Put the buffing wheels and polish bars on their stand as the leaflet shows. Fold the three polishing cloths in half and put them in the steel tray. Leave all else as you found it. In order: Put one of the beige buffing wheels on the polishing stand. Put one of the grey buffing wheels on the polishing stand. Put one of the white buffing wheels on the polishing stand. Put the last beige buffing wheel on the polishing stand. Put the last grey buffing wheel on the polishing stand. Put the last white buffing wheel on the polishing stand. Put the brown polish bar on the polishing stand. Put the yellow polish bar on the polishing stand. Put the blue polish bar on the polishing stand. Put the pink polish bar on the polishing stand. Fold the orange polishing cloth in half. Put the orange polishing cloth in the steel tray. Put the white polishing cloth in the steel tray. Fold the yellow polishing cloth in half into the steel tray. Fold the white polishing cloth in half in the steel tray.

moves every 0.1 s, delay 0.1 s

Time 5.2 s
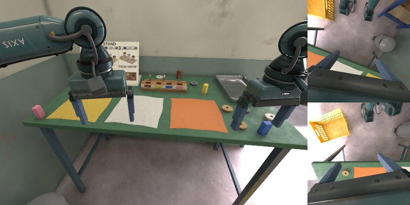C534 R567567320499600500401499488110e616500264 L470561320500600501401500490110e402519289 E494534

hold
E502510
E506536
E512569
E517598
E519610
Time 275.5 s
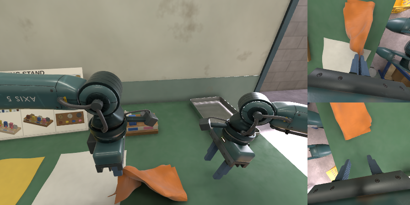C532 R540598313475597497489500599047e621545281 L478582302500600500512500401004e404523291 E494531

R472512486
R472513486
R473513487
R475516488501500501500
R478521491
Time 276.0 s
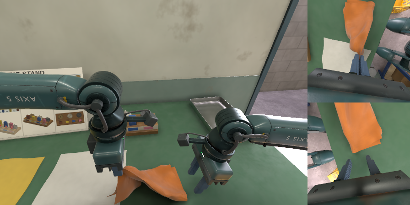C532 R525605305475597497489500599044e613549291 L478582302500600500512500401004e404523291 E494531

R482524493500500500497e485510514
R487522496500500500497e487507511
R491517497e493507506
R496509498
hold
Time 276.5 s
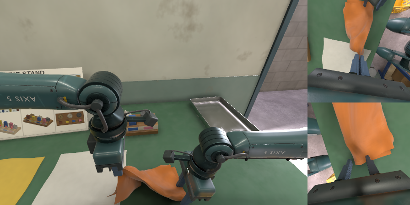C532 R519615303474597497489500599041e607553296 L478582302500600500512500401004e404523291 E494531

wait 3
R500501501
R500502500
R500503500
R500503500
R500504500
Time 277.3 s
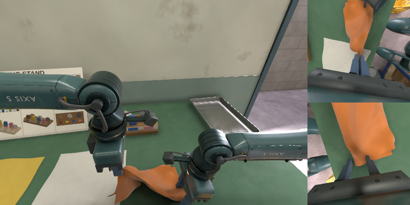C532 R519616303474597498489499599041e607554296 L478582302500600500512500401004e404523291 E494531

R500504500
R500504500
hold
R500503500499500500497
R500503501
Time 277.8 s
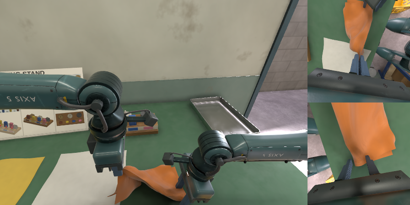C532 R519616303474597498489499599039e608554296 L478582302500600500512500401004e404524291 E494531

R500503501499500500494
R500503501
R500503501499500499495
hold
R500503501499500500495
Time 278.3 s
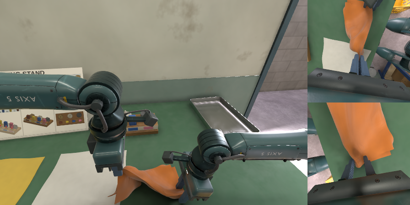C532 R519616304474597498489499599029e607554296 L478582302500600500512500401004e404523291 E494531

hold
R500503501499500500496
R500503502
R500503501499500500495
R500503502
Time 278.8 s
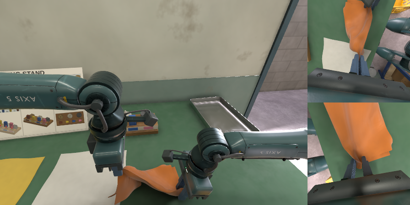C532 R519616306474597498489499599015e607554296 L478582302500600500512500401004e404523291 E494531

R500503501499500500492
R500503502500500500493
R500503502500500499495
hold
hold
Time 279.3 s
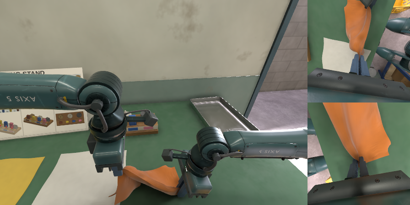C532 R519616306474597497489500599006e607554297 L478582302500600500512500401004e404523291 E494531

hold
hold
R500502503
hold
hold
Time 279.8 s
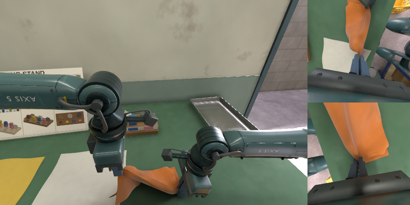C532 R519616306475597497489500599003e607554297 L478582302500600500512500401004e404523291 E494531

R500502501
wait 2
R500497503 L498499502
R501491504 L495498504
R501483506500500501500 L492497506e493497495
R501477507 L490496506
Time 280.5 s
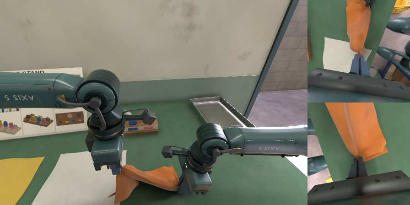C532 R519612307474597498489500599003e607552296 L476581303500600500512500401004e402523289 E494531

R501475508 L490495507
R501474508 L489495508
R501475508 L490495508
R501475508 L492495507500500501500
R500475508 L494495507500500503500
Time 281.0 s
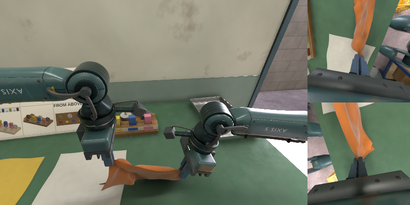C532 R520599312474597498489500599003e607547297 L471578307499600500512500401004e399523287 E494531

R500475508 L495496507499500505500
R500475509 L495496507499500505500
R501475508 L495495506500500505500
R500475508e497487502 L496495506500500505500
R500475508e497486502 L496495507500500505500
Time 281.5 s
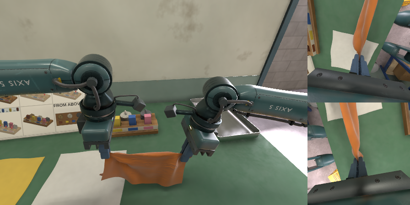C532 R520586316474597498489499599003e606541298 L469576311491600499512500401004e402520288 E494531

R501476509 L495496507499500505500
R501476508 L495496507499500505500
R501480507 L496496505500500504500
R500486505 L497497504500500503500
R500493502
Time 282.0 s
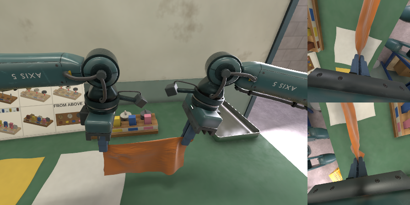C532 R520575320474597498489500599003e604536299 L467574314484599498512500401004e404519289 E494531

hold
hold
hold
hold
hold
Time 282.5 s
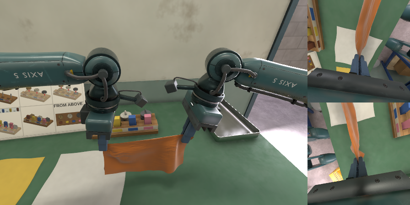C532 R520574320474597498489500599003e604536299 L467574314483599498512500401004e405519290 E494531

hold
hold
hold
hold
hold
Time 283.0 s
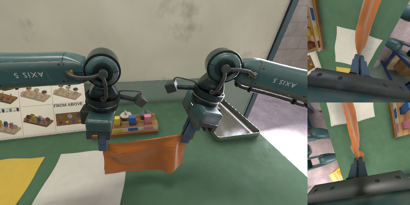C532 R520574320474597498489499599003e604536299 L467574314483599498512500401004e405519290 E494531

hold
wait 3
B500500498
B502499489
B505497473
B508495455
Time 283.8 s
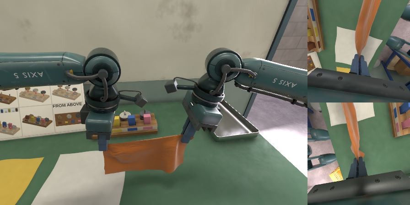C532 R520574320474597498489499599003e606536298 L467574314483599498512500401004e406519291 E494531

B509494442
B510493435
R501500500 B510493434
B510494440
B508495452
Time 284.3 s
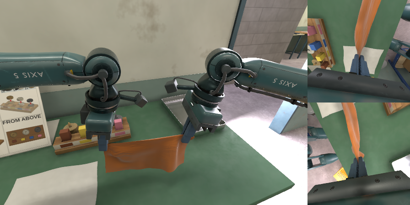C532 R520574320474597498489499599003e606536297 L467574314483599498512500401004e406519292 E494531

B505497468
B502499486
B501500497
B500500500
B500499497
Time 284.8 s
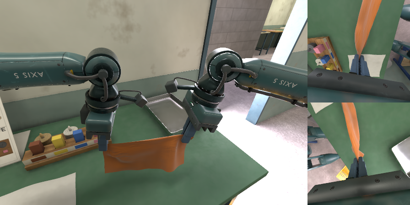C532 R520574320474597498489499599003e605536299 L467574314483599498512500401004e405519290 E494531

B501499495
B502499493
B502499491
B501499490
B501499489
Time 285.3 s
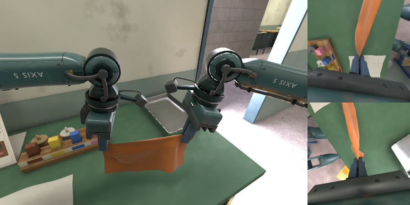C532 R520574320474597498489499599003e605536299 L467574314483599498512500401004e405519290 E494531

B502499488
B503499486
B503499485
B502498485
B502498484
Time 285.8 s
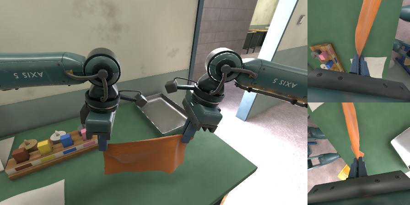C532 R520574320474597498489499599003e605536298 L467574314483599498512500401004e405519290 E494531

B503498483
B503499483
B503498482
B503498482
B503498482
